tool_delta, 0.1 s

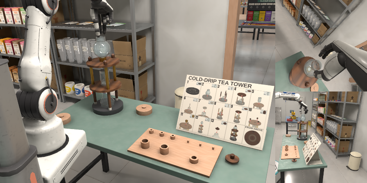R -227 244 1459, 0 100 0, 11 0 99, 69, tips 21 21 177, 34 111 178, 9 111 178, -14 57 94, -31 56 85. Camera 731, -2 39 92, 100 5 0

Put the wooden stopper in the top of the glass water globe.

R498499497500500500498t500502500i500499500m500499500r500500499l501500499
